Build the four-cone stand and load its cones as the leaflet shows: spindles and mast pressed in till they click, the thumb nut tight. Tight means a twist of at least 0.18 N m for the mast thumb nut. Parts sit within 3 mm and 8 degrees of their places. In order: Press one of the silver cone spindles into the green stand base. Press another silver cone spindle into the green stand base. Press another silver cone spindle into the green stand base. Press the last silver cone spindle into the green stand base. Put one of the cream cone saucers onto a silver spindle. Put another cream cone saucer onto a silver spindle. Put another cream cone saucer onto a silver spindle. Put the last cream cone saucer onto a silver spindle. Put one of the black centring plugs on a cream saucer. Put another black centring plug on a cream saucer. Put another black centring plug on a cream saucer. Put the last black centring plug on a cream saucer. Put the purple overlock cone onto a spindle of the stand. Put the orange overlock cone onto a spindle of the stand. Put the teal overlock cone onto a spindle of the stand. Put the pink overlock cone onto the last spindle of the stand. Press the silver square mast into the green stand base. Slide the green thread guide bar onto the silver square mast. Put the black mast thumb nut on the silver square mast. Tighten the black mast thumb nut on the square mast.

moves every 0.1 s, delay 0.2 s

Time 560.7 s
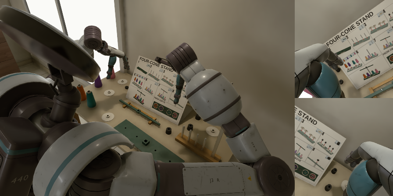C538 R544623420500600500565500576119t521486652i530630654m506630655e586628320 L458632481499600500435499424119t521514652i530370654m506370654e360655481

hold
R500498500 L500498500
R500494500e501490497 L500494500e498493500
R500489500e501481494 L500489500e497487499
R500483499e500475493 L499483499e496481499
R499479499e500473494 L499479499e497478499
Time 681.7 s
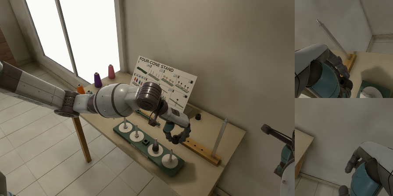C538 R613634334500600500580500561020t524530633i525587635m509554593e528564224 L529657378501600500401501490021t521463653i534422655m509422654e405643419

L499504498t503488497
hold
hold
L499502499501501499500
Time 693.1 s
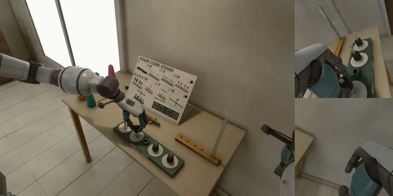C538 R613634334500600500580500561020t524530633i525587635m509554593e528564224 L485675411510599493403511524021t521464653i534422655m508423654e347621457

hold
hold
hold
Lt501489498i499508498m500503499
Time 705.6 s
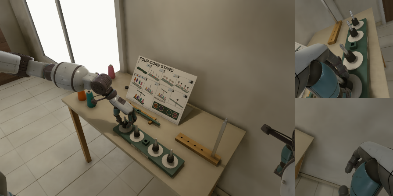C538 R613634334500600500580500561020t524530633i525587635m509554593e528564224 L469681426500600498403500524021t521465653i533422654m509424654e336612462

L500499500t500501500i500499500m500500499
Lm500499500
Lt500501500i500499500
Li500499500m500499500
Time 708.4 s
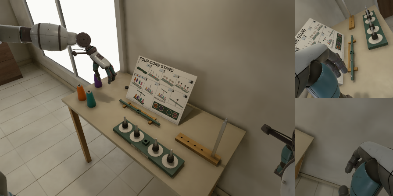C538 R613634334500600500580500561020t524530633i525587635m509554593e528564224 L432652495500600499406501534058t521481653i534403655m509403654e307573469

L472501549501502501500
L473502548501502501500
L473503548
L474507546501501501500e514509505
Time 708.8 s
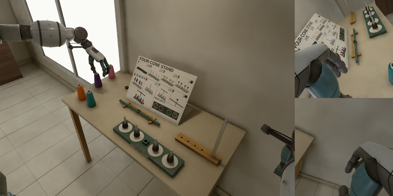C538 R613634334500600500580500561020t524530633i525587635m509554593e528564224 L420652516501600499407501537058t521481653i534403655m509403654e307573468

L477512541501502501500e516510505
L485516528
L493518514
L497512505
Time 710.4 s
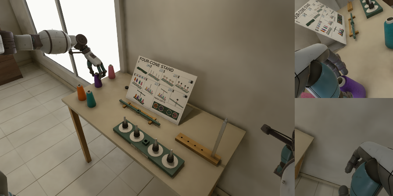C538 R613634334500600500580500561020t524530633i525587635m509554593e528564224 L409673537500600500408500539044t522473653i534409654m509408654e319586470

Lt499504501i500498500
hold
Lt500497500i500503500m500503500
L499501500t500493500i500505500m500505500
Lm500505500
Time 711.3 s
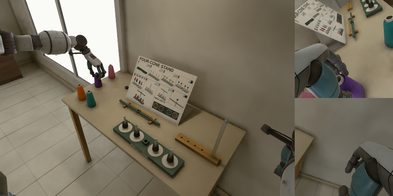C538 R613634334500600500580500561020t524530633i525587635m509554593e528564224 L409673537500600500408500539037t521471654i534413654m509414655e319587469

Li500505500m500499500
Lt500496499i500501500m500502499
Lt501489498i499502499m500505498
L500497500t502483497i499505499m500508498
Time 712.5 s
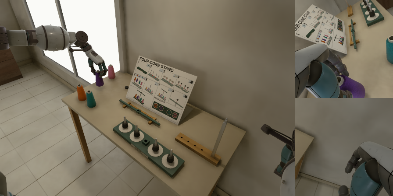C538 R613634334500600500580500561020t524530633i525587635m509554593e528564224 L416662524499600501408499539033t521471653i533417654m508418654e312579469

L529483454
L529484454
L529484454499501499500
L530485455
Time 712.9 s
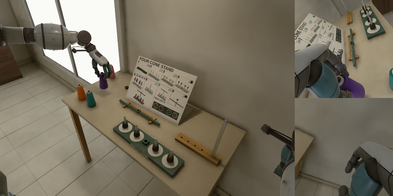C538 R613634334500600500580500561020t524530633i525587635m509554593e528564224 L428655505499600500408499539032t521470653i533418654m509418654e310576469

L529485455
L529486454498500500500e511504504
L529486454
L530486454
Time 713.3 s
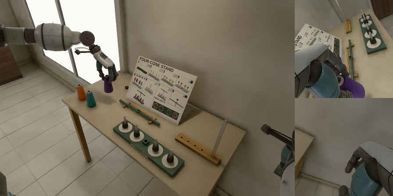C538 R613634334500600500580500561020t524530633i525587635m509554593e528564224 L440649486499600500408499540032t521470653i533418654m509418654e312577470

L529487454
L530488453
L530488453
L530489454
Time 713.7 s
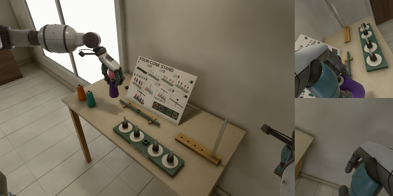C538 R613634334500600500580500561020t524530633i525587635m509554593e528564224 L452643466499600499408499540032t521470653i533418654m509418654e319581471

L530489454e531515504
L529490453499501500500
L530491453
L530493453499500499500
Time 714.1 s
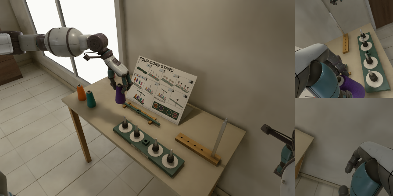C538 R613634334500600500580500561020t524530633i525587635m509554593e528564224 L465639446499600499408499540032t521470653i533418654m509418654e331588473

L530496452
L529500454
L528507456
L523514464499500500500
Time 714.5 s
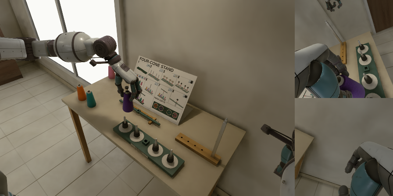C538 R613634334500600500580500561020t524530633i525587635m509554593e528564224 L478636424499600497408500540032t521470653i533418654m509418654e352599472

L514519478
L506516491
L500509497
hold
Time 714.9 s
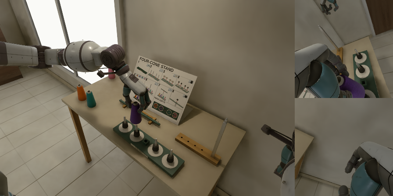C538 R613634333500600500580500561020t524530633i525587635m509554593e528564224 L486641411498600497408500540032t521470653i533418654m509418654e361605468

hold
hold
L501502500502500499500
L500504500504500499500
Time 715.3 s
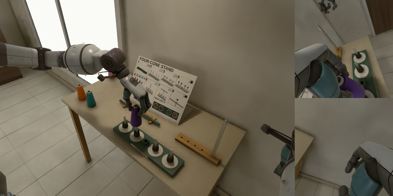C538 R613634334500600500580500561020t524530633i525587635m509554593e528564224 L486643410499600497408500540032t521470653i533418654m509418654e361607468

L499507500e500499501
L499509500
L500513500
L500517500
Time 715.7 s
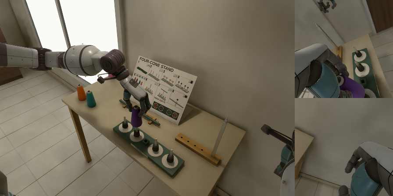C538 R613634334500600500580500561020t524530633i525587635m509554593e528564224 L486645410500600500408500540032t521470653i533418654m509418654e361607468

L500523500
L500527500
L500529500
L500530500
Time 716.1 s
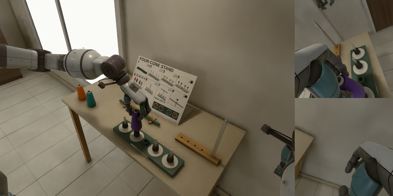C538 R613634334500600500580500561020t524530633i525587635m509554593e528564224 L486653410500600500408500540032t521470653i533418654m509418654e359610466

L500526501
L500520501
L500510500
hold
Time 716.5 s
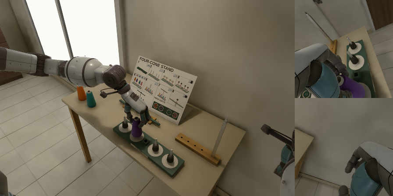C538 R613634334500600500580500561020t524530633i525587635m509554593e528564224 L486664411500600500408500540032t521470653i533418654m509418654e358613464

L500500500
hold
hold
hold
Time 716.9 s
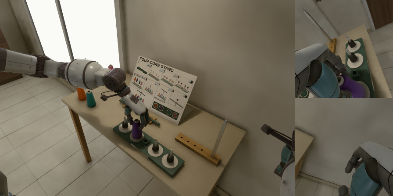C538 R613634334500600500580500561020t524530633i525587635m509554593e528564224 L486667411500600500408500540032t521470653i533418654m509418654e358614463

Lt500492499i500504499m500504499
L500499500t499500500i500501500m500501500
Lt500501500i500499500m500499500
hold
Lt501500500i500498500m500499500
L500498500m500499500
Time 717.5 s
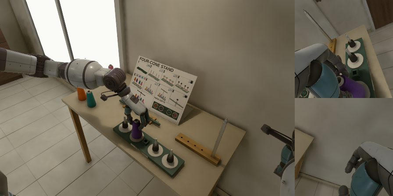C538 R613634334500600500580500561020t524530633i525587635m509554593e528564224 L486667411500600500408500540035t520473653i534417655m509417655e358614463

L500490499t500504500i500495500m500494500
L500481500t500507500i500491500m500490500
L499471501t500510500i500489500m500488500
L497464503500501500500t500510500i500489500m500489500
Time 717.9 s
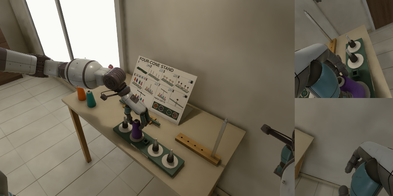C538 R613634334500600500580500561020t524530633i525587635m509554593e528564224 L486665411500600500408500540039t521473653i534414655m509415655e358614463

L488465510500503500500t500505500
L478472519500505501500
L467481529500507501500e465469513
L459489535499509500500e455467511
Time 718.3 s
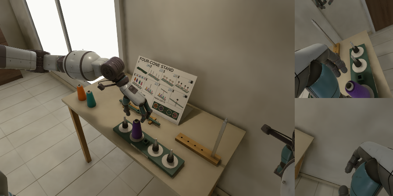C538 R613634334500600500580500561020t524530633i525587635m509554593e528564224 L484652412500600501409500542063t521484653i534401655m509401655e357608467

L456494538499509500500e450467508
L455499538499509501500
L457499539500508501500
L456502539500508501500
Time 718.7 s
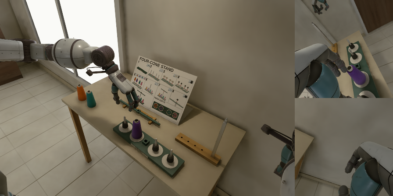C538 R613634334500600500580500561020t524530633i525587635m509554593e528564224 L469646426501600500415500552064t521484653i534400655m509400655e340595472

L456502539500509501500
L456503538499509501500
L456503539499509501500
L456504539500509501500
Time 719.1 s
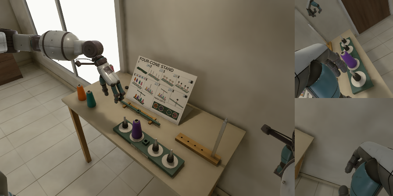C538 R613634334500600500580500561020t524530633i525587635m509554593e528564224 L449646444501600501423500564064t521484653i534400655m509400655e318580471

L456504539500509501500
L456505538500508501500
L456506538500508501500
L456505538500509501500
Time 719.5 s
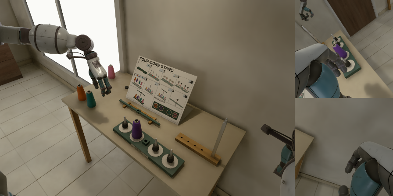C538 R613634334500600500580500561020t524530633i525587635m509554593e528564224 L433647458501600500431501572064t521484653i534400655m509400655e308572469

L456506538500509501500
L456507538500509501500
L456508539500509502500
L457510538500508502500
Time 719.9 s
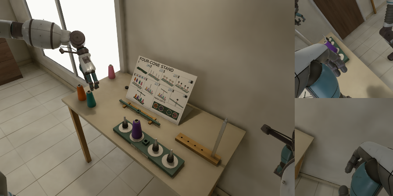C538 R613634334500600500580500561020t524530633i525587635m509554593e528564224 L415649474501600500440501580064t521484653i534400655m509400655e300564467

L459513536500508501500
L463517532501508501500
L474520522501505501500
L486520512
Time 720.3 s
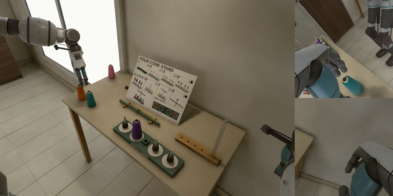C538 R613634334500600500580500561020t524530633i525587635m509554593e528564224 L397652490501600499450501587064t521484653i534400655m509400655e297560465

L495514504500501501500
hold
L500500500
hold
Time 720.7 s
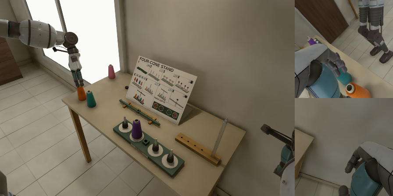C538 R613634334500600500580500561020t524530633i525587635m509554593e528564224 L390659497501600499455501589064t521484653i534400655m509400655e298562465

hold
hold
L500509500t501494500i500503500m500504500e502501501
L500517500500500501500t501493500i500505500m500505500e505505502
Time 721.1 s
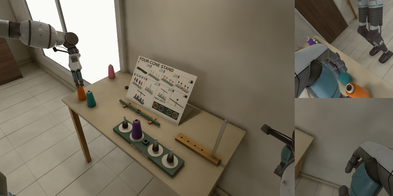C538 R613634334500600500580500561020t524530633i525587635m509554593e528564224 L390659497501600500455501589064t521484653i534400655m509400655e298563466

L500522500t500494500i500505500m500505500
L500523501t500496500i500505500m500505500
L500523500501500500500t500499500i500501500m500501500
L500519501t500493499i500503500m500504499
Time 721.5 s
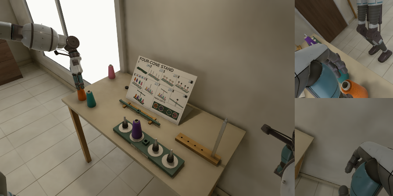C538 R613634334500600500580500561020t524530633i525587635m509554593e528564224 L390668497500600499455501589051t521477653i534406655m509406655e301566466

L500511500t500499500i500502500m500501500
Lt500496499i500503499m500503499
L500500500t500502500i500501500m500500501
hold
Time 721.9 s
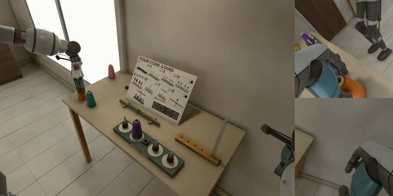C538 R613634334500600500580500561020t524530633i525587635m509554593e528564224 L390673497500600500455500589045t521474653i534408655m509408654e302569466

Lt500500501m500501500
L500500499t500496500i500504500m500505499
L501501499i500505500m500506500
Lt500495500i500505500
Lt500501500i500505500m500504500
Li500505500m500505500
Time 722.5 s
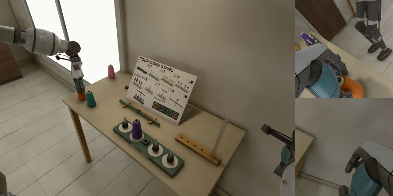C538 R613634334500600500580500561020t524530633i525587635m509554593e528564224 L390673497500600500455500589039t522472653i534412655m509413654e301569466

Li499500500m500505500
Li500498500m500505500
Lt500496500i500502500m500501500
Lt500490498i500506499m500502498
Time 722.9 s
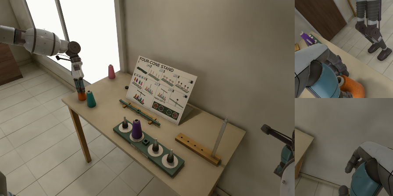C538 R613634334500600500580500561020t524530633i525587635m509554593e528564224 L390673497500600500455500589036t521474653i534417655m509418655e302569466

Lt501489498m500503498
Lt501490498i499505499m500505498
L500498500t501489498
L500490500
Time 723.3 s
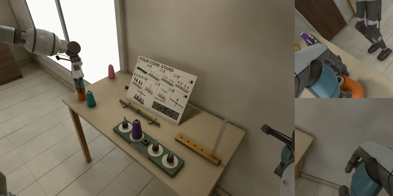C538 R613634334500600500580500561020t524530633i525587635m509554593e528564224 L390673497500600500455500589033t521471653i534417655m509418654e302569466

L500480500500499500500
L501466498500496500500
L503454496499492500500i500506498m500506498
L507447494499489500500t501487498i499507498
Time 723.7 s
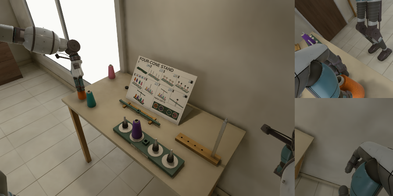C538 R613634334500600500580500561020t524530633i525587635m509554593e528564224 L390669497500600500454499589033t522471653i533417655m509418654e300567466

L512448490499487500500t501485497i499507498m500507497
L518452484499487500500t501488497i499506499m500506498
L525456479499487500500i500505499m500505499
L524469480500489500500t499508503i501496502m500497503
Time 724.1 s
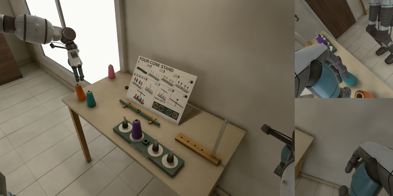C538 R613634334500600500580500561020t524530633i525587635m509554593e528564224 L393649494499600500442499581015t522460651i533424653m509424652e294554464

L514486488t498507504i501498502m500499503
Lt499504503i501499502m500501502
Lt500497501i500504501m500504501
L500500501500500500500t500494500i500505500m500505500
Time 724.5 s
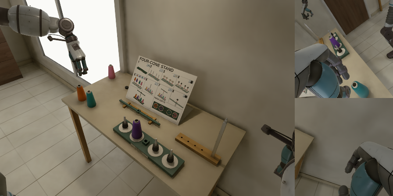C538 R613634333500600500580500561020t524530633i525587635m509554593e528564224 L401636486498600500431498572017t522461652i533423654m509425654e292548463

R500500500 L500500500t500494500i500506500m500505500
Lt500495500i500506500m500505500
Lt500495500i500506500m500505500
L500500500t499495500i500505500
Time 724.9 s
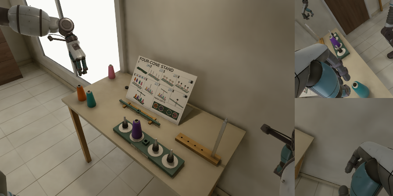C538 R613634334500600500580500561020t524530633i525587635m509554593e528564224 L401636487498600500431499572006t522456653i534429655m509431655e292548463

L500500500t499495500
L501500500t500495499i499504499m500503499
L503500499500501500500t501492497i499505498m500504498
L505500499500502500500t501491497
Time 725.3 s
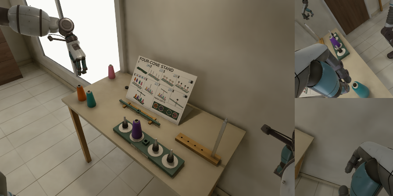C538 R613634334500600500580500561020t524530633i525587635m509554593e528564224 L401636487498600500431499572000t521451654i534435655m509435655e292548463

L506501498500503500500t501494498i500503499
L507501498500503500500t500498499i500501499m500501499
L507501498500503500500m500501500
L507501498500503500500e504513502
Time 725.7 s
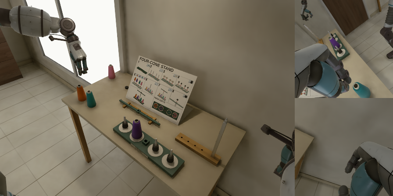C538 R613634334500600500580500561020t524530633i525587635m509554593e528564224 L403636486498600500433499574000t521449653i534437655m509436654e294551464

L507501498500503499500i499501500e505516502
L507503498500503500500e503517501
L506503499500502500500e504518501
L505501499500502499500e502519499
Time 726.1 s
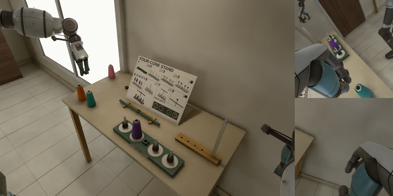C538 R613634334500600500580500561020t524530633i525587635m509554593e528564224 L406636485499600500436499577000t521449653i534436654m509436655e295555464

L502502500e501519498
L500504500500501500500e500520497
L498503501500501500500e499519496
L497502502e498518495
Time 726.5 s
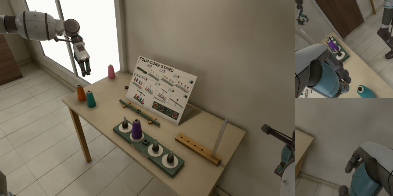C538 R613634334500600500580500561020t524530633i525587635m509554593e528564224 L408637485500600500438500579000t521449653i533436655m509436655e296563464

L494504503e497518494
L493504502500499500500e496518493
L492503503e495516493
L491503503500499501500e495514493
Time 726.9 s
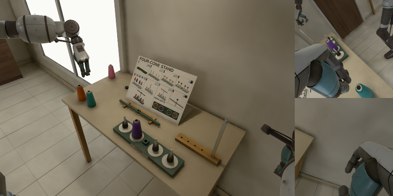C538 R613634334500600500580500561020t524530633i525587635m509554593e528564224 L406639486500600500439500579000t521449653i533436655m509436655e294572461

L490503504500499501500e495513493
L490501504500498501500e494509493
L491503503e495509494
L492502502e496507495
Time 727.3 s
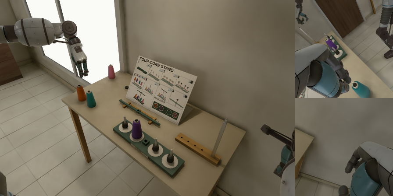C538 R613634334500600500580500561020t524530633i525587635m509554593e528564224 L403639487500600500438500578000t521449653i533436655m509436655e293577459

L494501502500499500500e497505496
L496500502e498503497
hold
hold
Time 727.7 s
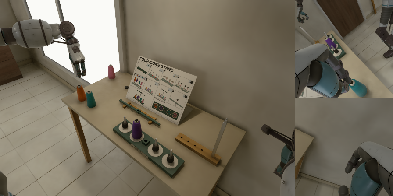C538 R613634334500600500580500561020t524530633i525587635m509554593e528564224 L400640488500600500436500577000t521449653i533436655m509436655e291580457

hold
L496505503t501500500i500498500m500498500
L491510507500501500500t500513501i501488501m501485501
L485518511500502500500t500526501i503470502m500473501
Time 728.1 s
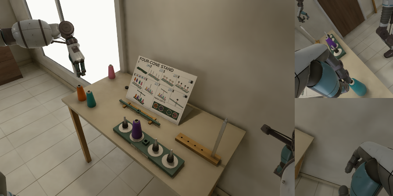C538 R613634334500600500580500561020t524530633i525587635m509554593e528564224 L399640489500600500436500577000t521449653i533436655m509436655e291580456

L482525514500503500500t500527501i500476501m499471500
L483532513500503500500t500520500i498486499m499483499
L488533510501503500500t500510499i499491498m500492499
L493528505
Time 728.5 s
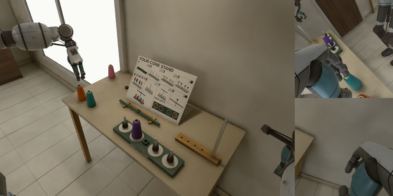C538 R613634334500600500580500561020t524530633i525587635m509554593e528564224 L393649493500600500438500579046t522475654i534410656m509407655e290584455

L497519502501501501500
L499509501i500499500
L500503500
hold
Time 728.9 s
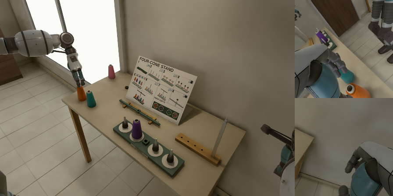C538 R613634334500600500580500561020t524530633i525587635m509554593e528564224 L390659496500600500440500580058t521481653i534403654m509403654e291588454

hold
hold
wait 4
L500508500t500496500i500503500m500504500
L500516500t500495500i500505500m500505500
